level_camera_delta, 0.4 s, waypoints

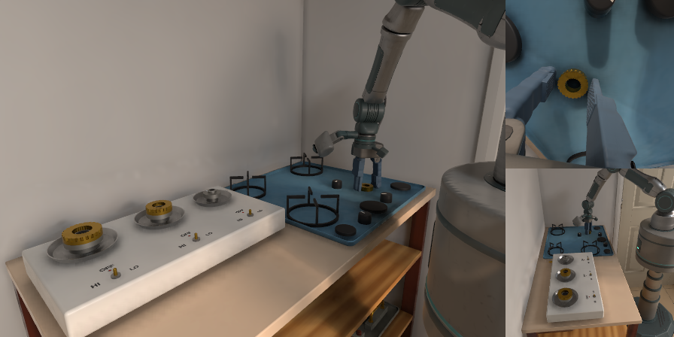R 340 371 1013, -6 100 -1, -96 -6 -27, 54. Base. Camera 387, -1 28 96, 100 3 0

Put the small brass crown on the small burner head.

R500501500500500500486 B500500500
